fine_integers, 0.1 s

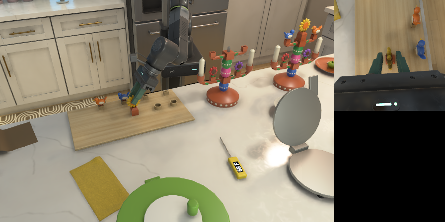R 638 -319 997, 12 -57 -81, -98 -20 0, 30. Base. Camera 1571 -359 1613, -79 15 -59, 18 98 0
63765,-31896,99661,20667,-16874,6681,3005,0,0,0

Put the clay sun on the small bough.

63827,-31844,98469,20686,-16863,6706,3005,4,-7,0
